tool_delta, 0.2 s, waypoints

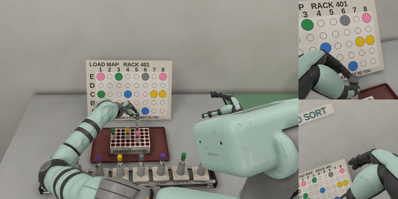R 212 492 604, -82 37 44, 41 -16 90, 81, tips 13 -10 103, 18 89 104, 3 90 105. L -22 734 812, 66 75 10, 14 1 -99, 4, tips 12 -27 104, 13 -52 105, 5 -37 54. Camera 883, 3 62 78, 100 -5 0

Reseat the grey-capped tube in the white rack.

R500500500 L495500505500500500496t500493498i501507498m500500500
